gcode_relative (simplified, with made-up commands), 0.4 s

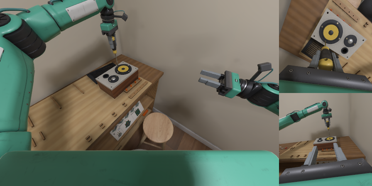R 448 -283 268, 50 87 0, 87 -50 0, 48. L 740 162 276, 0 1 -100, -97 25 0, 33. Base. Head 0 50. Camera 130 -2 539, 63 0 -77, 0 -100 0

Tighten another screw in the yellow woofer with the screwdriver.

T2 G91 G1 X1.4 Y1.3 Z-0.1 A0.1 B0.2 C-47.8 S0.0
